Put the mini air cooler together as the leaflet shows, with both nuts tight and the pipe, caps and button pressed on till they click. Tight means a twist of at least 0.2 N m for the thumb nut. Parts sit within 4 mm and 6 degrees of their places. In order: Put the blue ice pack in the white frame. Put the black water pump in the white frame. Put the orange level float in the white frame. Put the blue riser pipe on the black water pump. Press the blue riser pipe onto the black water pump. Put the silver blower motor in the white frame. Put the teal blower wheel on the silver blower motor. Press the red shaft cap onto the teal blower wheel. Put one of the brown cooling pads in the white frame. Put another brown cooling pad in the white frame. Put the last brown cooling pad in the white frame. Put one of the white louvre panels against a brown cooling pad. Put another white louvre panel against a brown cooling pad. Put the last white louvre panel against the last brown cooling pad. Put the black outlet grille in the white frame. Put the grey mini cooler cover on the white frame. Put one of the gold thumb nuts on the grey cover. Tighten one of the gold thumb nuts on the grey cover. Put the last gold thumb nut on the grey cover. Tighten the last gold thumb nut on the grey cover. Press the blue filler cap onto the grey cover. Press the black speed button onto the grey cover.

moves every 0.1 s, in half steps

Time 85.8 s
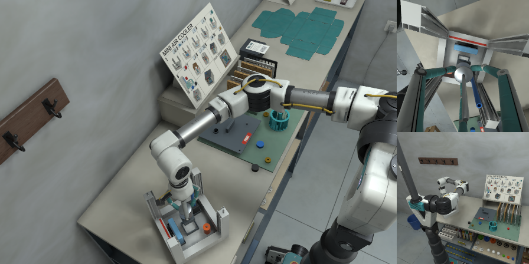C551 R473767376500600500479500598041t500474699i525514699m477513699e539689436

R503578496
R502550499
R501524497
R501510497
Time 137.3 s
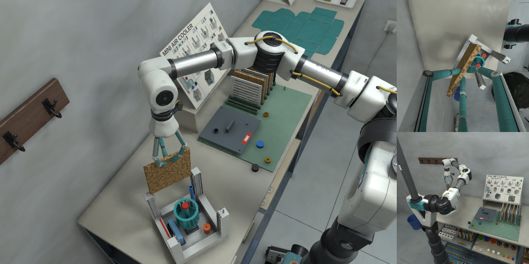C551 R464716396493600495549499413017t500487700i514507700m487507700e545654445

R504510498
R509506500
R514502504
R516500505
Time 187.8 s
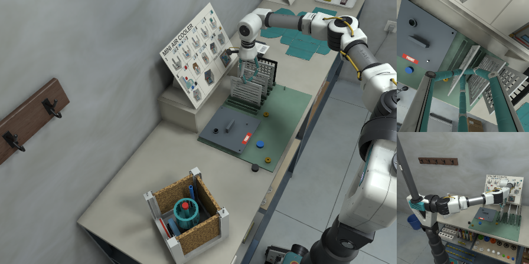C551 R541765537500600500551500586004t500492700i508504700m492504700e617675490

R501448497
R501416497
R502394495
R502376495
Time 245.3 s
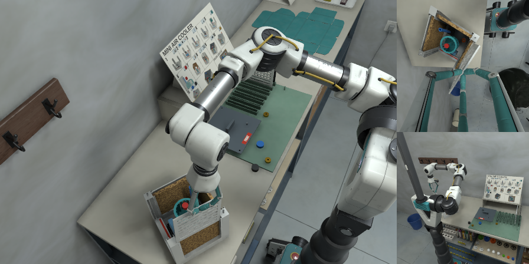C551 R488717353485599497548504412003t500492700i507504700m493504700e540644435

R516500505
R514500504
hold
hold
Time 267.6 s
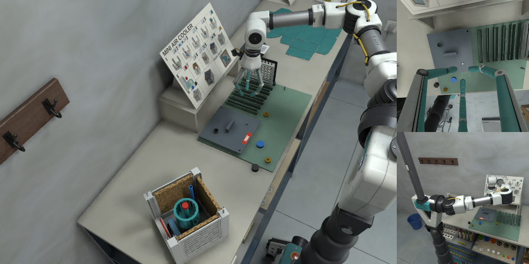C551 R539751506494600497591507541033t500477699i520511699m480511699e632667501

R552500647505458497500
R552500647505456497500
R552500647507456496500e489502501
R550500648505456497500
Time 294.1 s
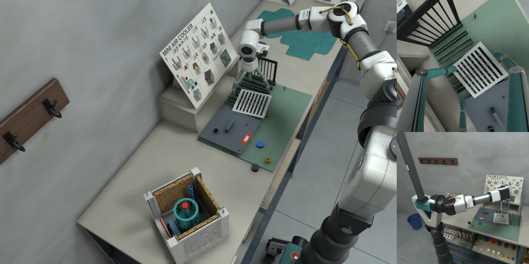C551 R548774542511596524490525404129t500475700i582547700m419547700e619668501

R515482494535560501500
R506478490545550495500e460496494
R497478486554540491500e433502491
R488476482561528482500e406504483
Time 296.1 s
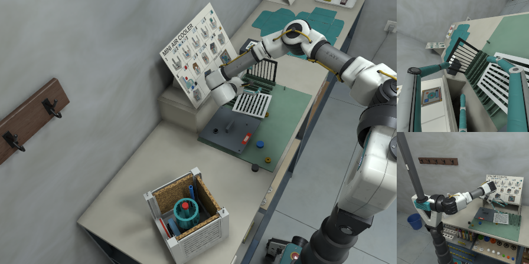C551 R544764541545541579480591464118t500455701i565538701m435538701e580674489

R509498479453482489500t500475499i508505499m492505499
R511498478443476488500t500482499i513508499m487507499
R514500476438470486500t500484500i514508500m485508500
R513502479436464487500t500484500i515508500m485508500
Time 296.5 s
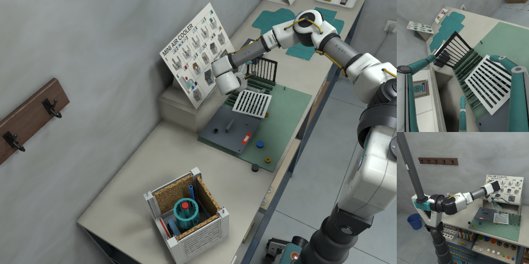C551 R546766537539562568494575434159t500414699i574543700m426543700e591669494

R513506482437460489500
R512510484440456490500i504502500
R509514488442452491500
R511518491447448491500
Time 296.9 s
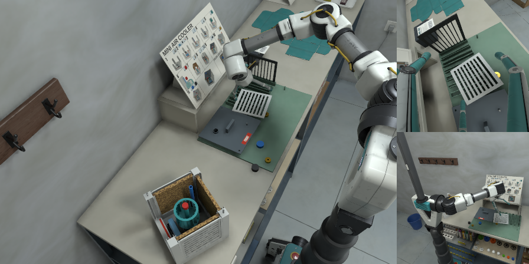C551 R547769533529582550518546413175t500403700i584548700m416548700e605667499

R511522496450446493500
R511526499453442494500
R510530501455440497500
R509532504459438500500
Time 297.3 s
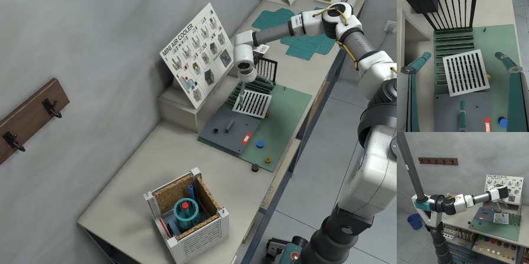C551 R548774532520592534545522413175t500403700i584548700m416548700e615669501

R509532504460436502500
R509532504462434505500
R509530504464436509500
R509530504469440510500
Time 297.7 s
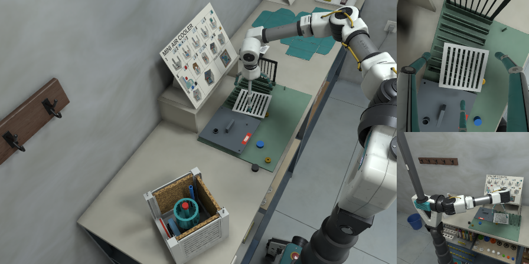C551 R548781532508599514577503437175t500403700i584548700m416548700e623674501

R508526502474448510500
R505520502481458511500e516518500
R504512500486470508500
hold
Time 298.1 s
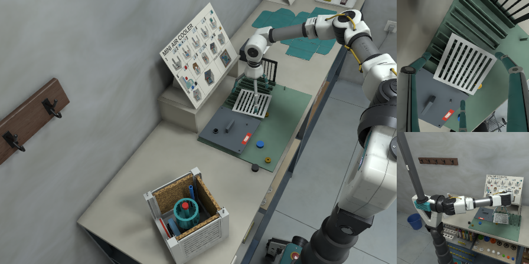C551 R549785532501600503591500458175t500403700i584548700m416548700e626677501

R503498496496492502500
hold
hold
R501498497
Rt500500499i507504497m493504497
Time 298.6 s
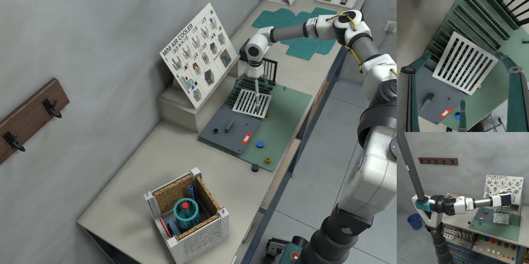C551 R549786532500600500593500463175t500403700i584548700m416548700e626677501

hold
Rt500501499m494503497
Rt500504501
Rt500505501i501501499
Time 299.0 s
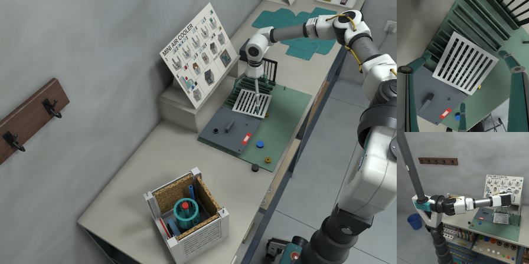C551 R549786532500600500593500463175t500405699i590552697m409552696e626677501

Rt500505501
Rt500503500
hold
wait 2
R501510497
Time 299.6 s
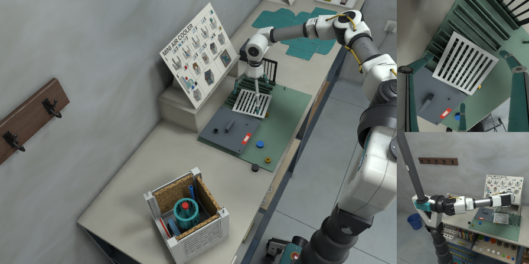C551 R549786532500600500593500463175t500410700i591553696m409552696e626677501

R501524497
R503538496
R503540496
R501536497
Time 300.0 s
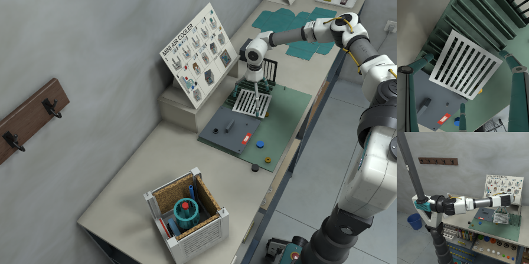C551 R549793532500600500593500463175t500410700i591553696m409552696e625680501

R501530497
R501522497
R502514495
R501506497
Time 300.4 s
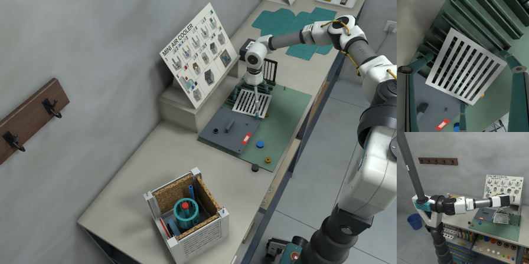C551 R549797532500600500593500463175t500410700i591553696m409552696e623682501

hold
R501500497
hold
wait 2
Rt500504500i494496503m508496503
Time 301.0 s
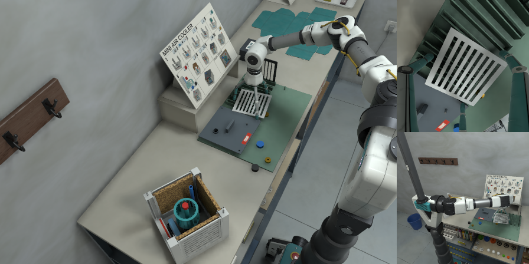C551 R549797532500600500593501463175t500410700i591553696m409552696e623682501

Ri492495503
Rt500504500i493496503m508496503
Rt500505500i494497502m509495503
Rt500505500i492497502m511494504
Rt500505500i491497503m512494504
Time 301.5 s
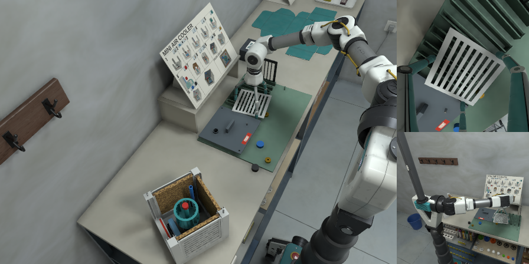C551 R549797532500600500593500463173t500417700i585548698m415549698e623682501

Rt500506500i489496503m513494504
Rt500507500i487496504m513495504
Rt500510501i486496504
Rt500513502m514496504
hold
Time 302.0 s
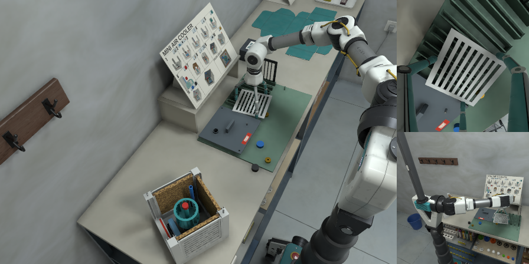C551 R549797532500600500593500463170t500423699i584550698m415550698e623682501

hold
R503486496
R503474496
R501458497
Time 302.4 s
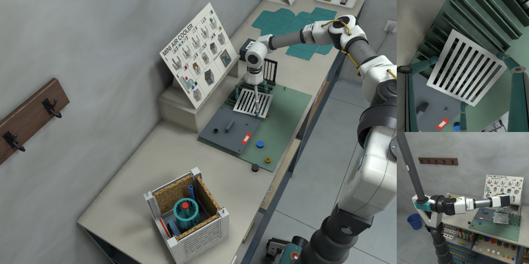C551 R549795532500600500593500463169t500424700i584550698m415550698e623682501

R500446496
R498440496502506499500
R500444496504516498500
R497458495505528497500
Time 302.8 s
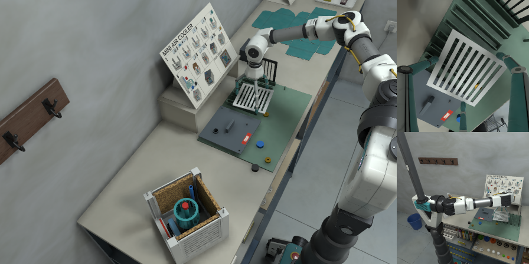C551 R549786532500600501591501458169t500425700i584550698m415550698e626678501

R497474495507536496500
R496486493510542497500
R494490494511544496500e486490499
R497490495512546498500e484486500
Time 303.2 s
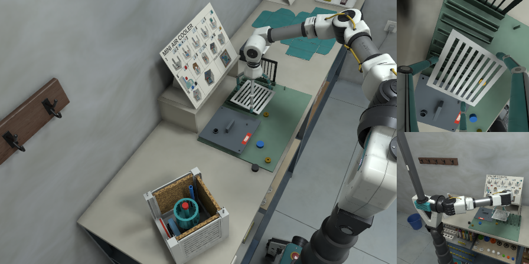C551 R548784532502600506580502440169t500425700i584550698m415550698e625676501

R496490493512546498500
R496490493511546499500
R494490494512546498500
R495490496512546500500t500493499i508501498m492501498
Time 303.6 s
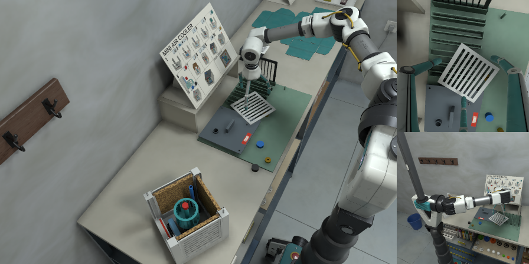C551 R548783532506599512560506420145t500432701i572545702m428545702e622674501

R496492493514546501500
R496492493514546501500i508502498
R496490493514546501500
R495490496515546503500
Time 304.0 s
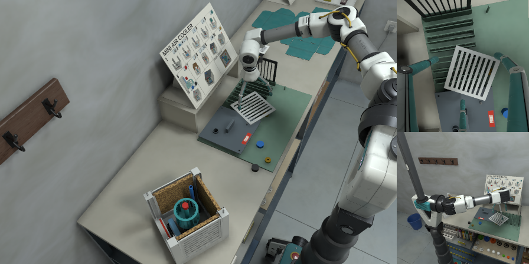C551 R547782532510598518533514407163t500424700i582547700m419546700e620673501

R495490496514546504500
R497490495516546505500
R496490493516546505500
R496490493516544505500
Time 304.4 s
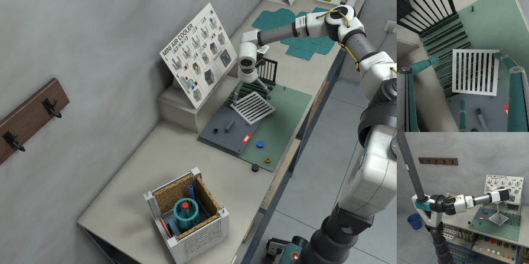C551 R546781532513596524506524403163t500424700i582547700m419547700e617672501

R496492493516544505500
R497492495517544506500e479494495
R494492494520544507500e475490496
R494490494523542505500
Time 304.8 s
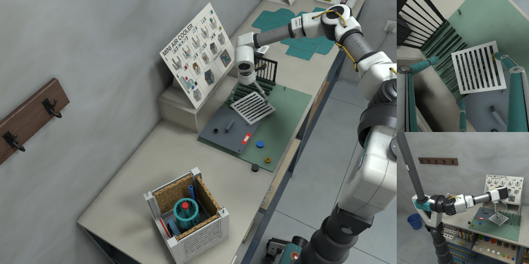C551 R546779532516594531480534408163t500424700i582547700m419547700e614670500

R493490495527538503500
R493492495531534499500
R491492496537528496500
R490492494541522491500
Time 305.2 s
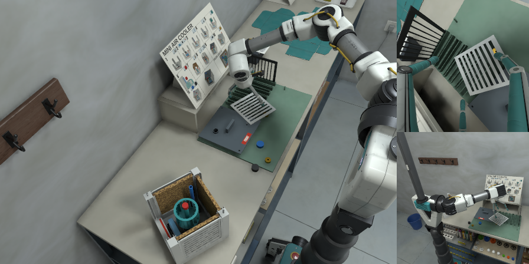C551 R545778532524587544463550422163t500424700i582547700m419546700e606669499

R488492495543516487500e422516479
R489494497543510483500e423528476
R490496499543504479500
R490498499542502477500
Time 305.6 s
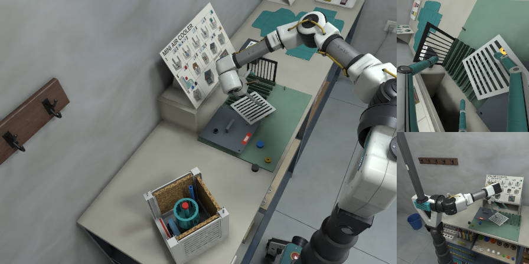C551 R544777533534573560464569437163t500424700i582547700m419547700e593672495

R490498499542500477500
R491498500542500477500
R493498499539500479500
R493502499530500484500
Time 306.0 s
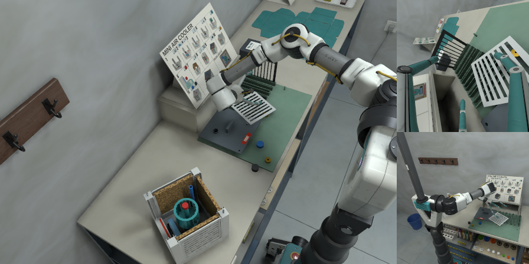C551 R543775535543548576476588458163t500424700i582547700m419547700e578678488

R491506500519500489500
R494504501511500494500
R497502499505500497500
hold
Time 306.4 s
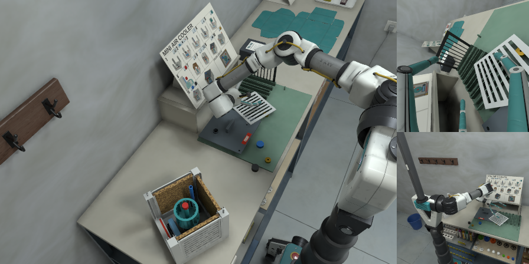C551 R541776536545542579479591464163t500424700i582547700m419547700e573682484

R501498497
hold
hold
Rt500514501i508505497m493505497
hold
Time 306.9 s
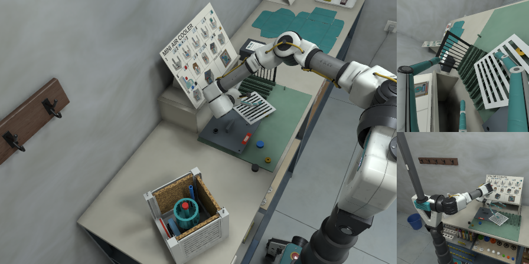C551 R541776536545541579479591464163t500428700i584548699m417548699e572682484

Rt500514501i507504497m494504498
Rt500514500m496502499
Rt500514500
Rt500514500
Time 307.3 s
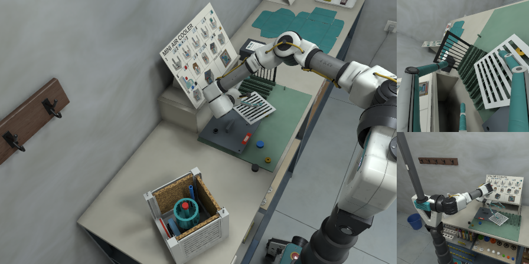C551 R541776536545541579479591464159t500452701i591552696m409552696e572682484

Rt500514499
Rt500513499
hold
hold
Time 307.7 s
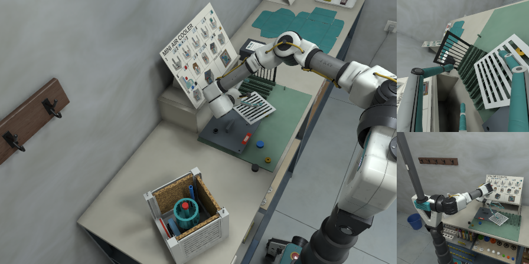C551 R541776536545541579479591464149t500466700i591552696m409553696e573682484

hold
R507488496491500505500
R511478496480500509500
R516470496465496510500
R520470496452490508500
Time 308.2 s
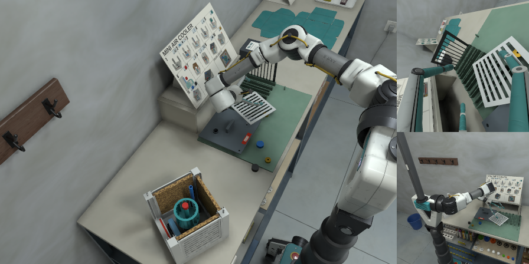C551 R543774535543551575476586455149t500467700i591552696m409552696e578678488

R521476500444482506500
R518484504437474503500
R513494507436466501500
R509500509438460500500
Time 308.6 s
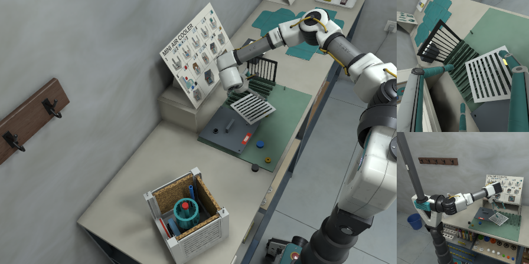C551 R545773535533575557483564426149t500467700i591552696m409552696e597670496

R507506508441454501500
R505512509444450501500
R500518509446446502500
R497524511449444503500
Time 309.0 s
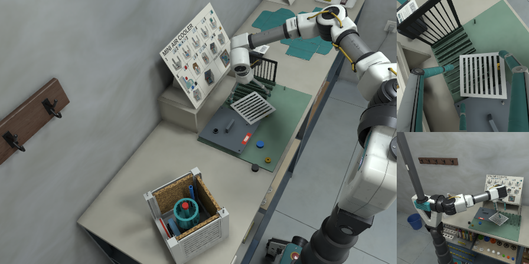C551 R545777535519591536507535407149t500467700i591552696m409552696e611671500

R494528510454442507500
R494530510457442510500
R496528509463444511500
R495524507468450513500
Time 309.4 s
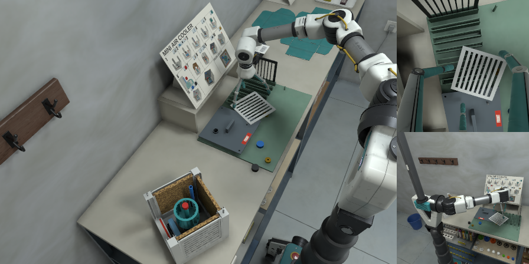C551 R543782536508598517534513407149t500467700i591552696m409552696e617676501

R496518505476462511500
R496512502484474509500
R497504499492484507500
R499500498
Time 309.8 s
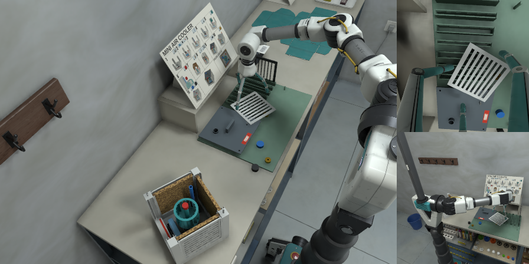C551 R542786536500600503554503416149t500467700i591552696m409552696e618680501

R501498497498498501500
R503498496
hold
hold
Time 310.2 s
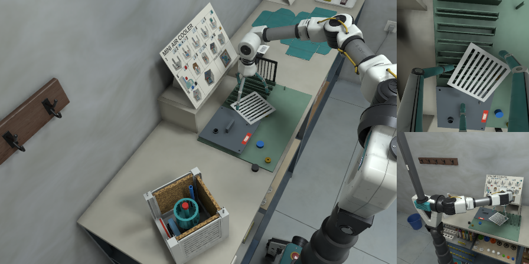C551 R542786537499600502555502417149t500467700i591552696m409552696e619680501

hold
R503508496501500502500
R503522496
R503534496
R503536496
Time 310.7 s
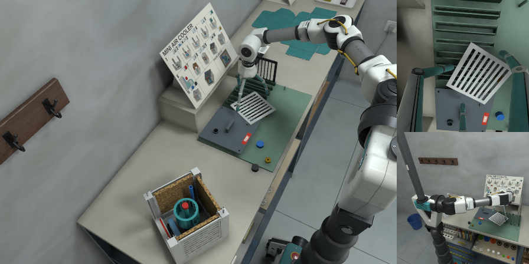C551 R542789536499600502555503417149t500467700i591552696m409552696e618681501

R500534496e488514495
R503528496
R501518497501500502500
R503512496
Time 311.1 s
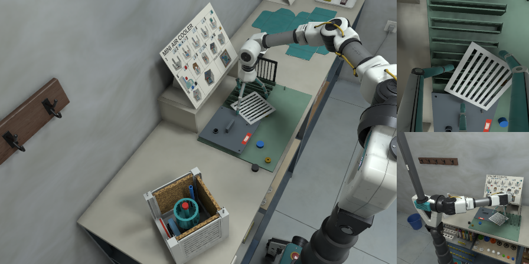C551 R542795536499600502555503417149t500467700i591552696m409552696e617683500

R500506496
hold
R501500497
hold
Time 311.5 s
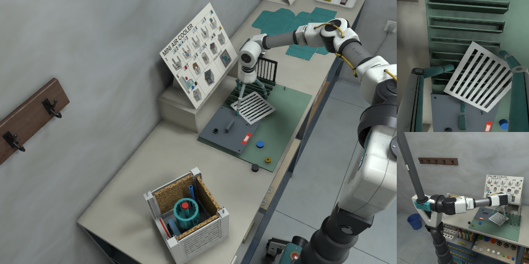C551 R542796536498600503555503417149t500467700i591552696m409552696e616684500

hold
hold
Rt500508500i493496503m507496503
Ri492495504
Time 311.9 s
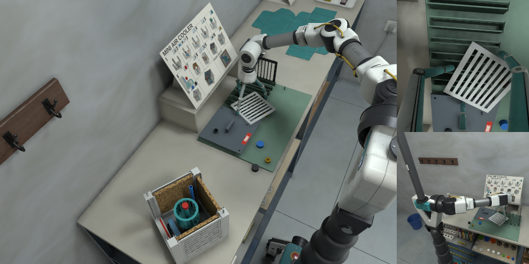C551 R542797536498600503555503417140t500472700i587550698m413550698e616684500

Rt500507500i492496503m506496502
Rt500504500i494497502m505497502
Rt500505499m506497502
Rt500506498i493497502m508497502
Rt500507498i491497503m509497503
Rt500507498i490496503m511496504
Rt500507498i488495504m513495504
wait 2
R502490499
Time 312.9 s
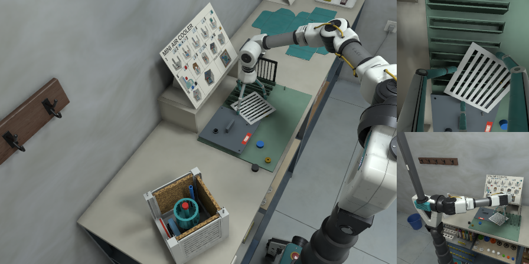C551 R542797537498600503555503417134t500476699i585549698m415549698e616684500

R504484503
R508482514500504500500
R512490521500508500500
R513496523500520500500t500493503i507502498m492502498
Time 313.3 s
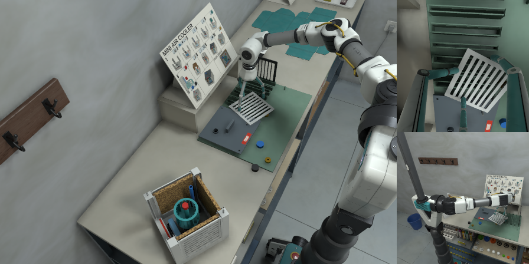C551 R543795539498600502553503415114t500482698i574544702m426545702e617683500

R512498518502530499500t500493502i508503497
R513496516502544499500m490503497
R516496516500554500500m498501500
R516496516500560500500m502500500
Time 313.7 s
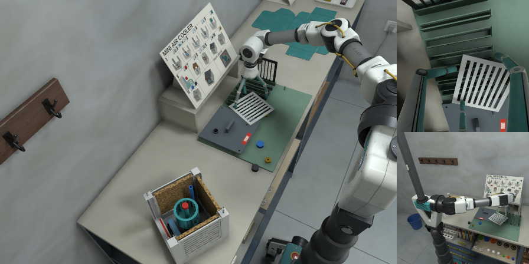C551 R545795543499600503529503404131t500475699i582547699m416548699e617684500

R519498517500562500500
R517498518500564500500
R519498517500564500500
R516496516500564500500
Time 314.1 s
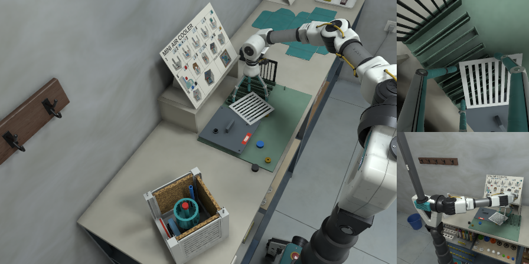C551 R548795546500600502491502400130t500475699i582547699m418547699e617684500

R517496518502562499500
R516496516502558499500
R514498513502552499500i499500501
R512498509500540500500
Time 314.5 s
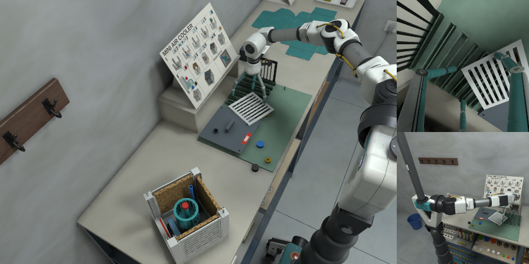C551 R551795550501600503458503409130t500475699i582547699m418547699e617685500

R507498505500528500500
R505496502500516500500i497500501
Ri496500501
R503496496502504499500
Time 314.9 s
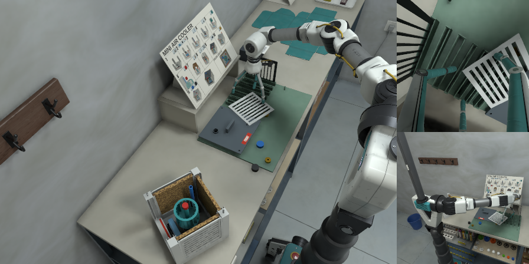C551 R551795551502600502449503414129t500475699i580547700m418547699e617685500

Ri498499501
Ri499499500
Ri501498500
Ri502498499
R500494496i503499499
R500480496501498502500i503500499
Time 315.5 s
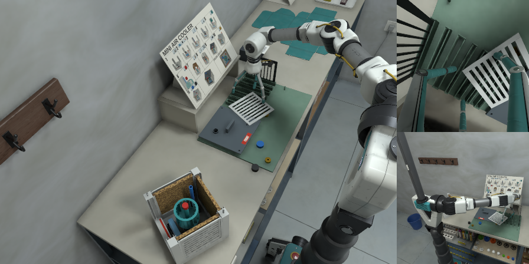C551 R551795551502600503449503414129t500475699i581546700m418547699e617685500

R499466494501496502500i501501499
R497464490500488500500i499501500e503482501
R492474482502478499500
R486486474504462498500
